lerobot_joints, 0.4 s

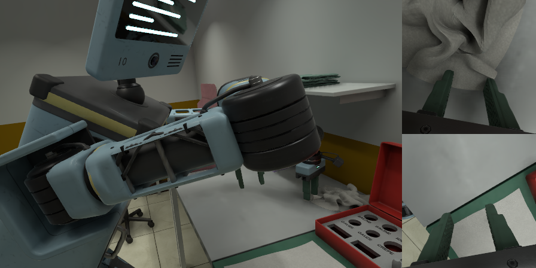R joints 138 21 -94 116 98 -82 6, 418 -24 174, 13 6 -99, 99 -3 13, 43. L joints 117 16 -101 53 94 -79 -16, 660 159 16, 1 1 -100, -80 -60 -1, 40. Torso joints 355. Base. Camera 295 -644 466, 0 97 -24, 99 -3 -10
{"right_j1.pos": 137.9, "right_j2.pos": 21.3, "right_j3.pos": -94.3, "right_j4.pos": 116.0, "right_j5.pos": 97.7, "right_j6.pos": -81.8, "right_j7.pos": 5.6, "right_grip.pos": 39, "left_j1.pos": 117.4, "left_j2.pos": 16.1, "left_j3.pos": -100.8, "left_j4.pos": 53.4, "left_j5.pos": 93.9, "left_j6.pos": -78.8, "left_j7.pos": -15.5, "left_grip.pos": 36, "t1.pos": 355.5, "forward.pos": 0.0, "left.pos": 0.0, "turn_left.pos": 0.0}

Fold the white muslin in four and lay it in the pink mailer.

{"right_j1.pos": 137.8, "right_j2.pos": 21.3, "right_j3.pos": -94.3, "right_j4.pos": 115.9, "right_j5.pos": 97.7, "right_j6.pos": -81.8, "right_j7.pos": 5.6, "right_grip.pos": 39, "left_j1.pos": 116.9, "left_j2.pos": 16.0, "left_j3.pos": -100.8, "left_j4.pos": 53.1, "left_j5.pos": 93.7, "left_j6.pos": -78.3, "left_j7.pos": -15.8, "left_grip.pos": 36, "t1.pos": 355.4, "forward.pos": -0.1, "left.pos": 0.1, "turn_left.pos": 0.0}
